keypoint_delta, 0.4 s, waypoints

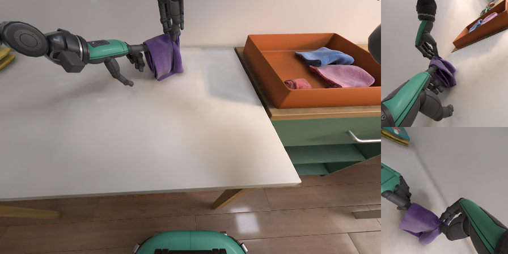R -58 169 476, -6 99 8, -62 -10 78, 4, tips 15 38 124, 22 56 126, 4 57 125, -13 49 122, -27 50 110. L -168 245 376, 23 94 26, -61 35 -71, 75, tips 15 -19 124, 27 -144 97, 4 -74 125, -13 -75 122, -28 -77 109. Base. Head 0 32. Camera 1084, 0 81 59, 100 0 0

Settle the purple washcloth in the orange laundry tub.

R500500500528504465472495535t500474500i499522499m501520500r500530499l499528500 L500500500503498503497501497t500500500i500500500m500499500r500500500l500500500 B500500500
